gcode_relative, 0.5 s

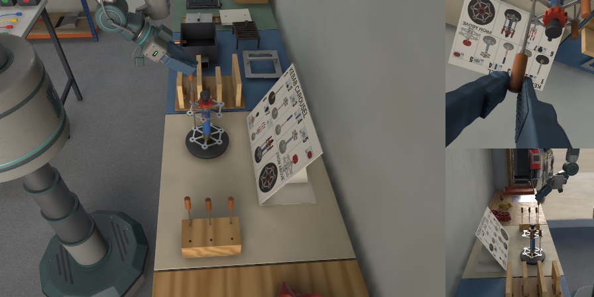R 553 -143 395, 70 -23 -67, 31 95 1, 14. Base. Camera 281 -894 944, 29 59 -75, 90 -44 1

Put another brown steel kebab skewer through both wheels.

G91 G1 X3.4 Y35.1 Z-5.9 A-0.2 B0.0 C5.2 S0.5
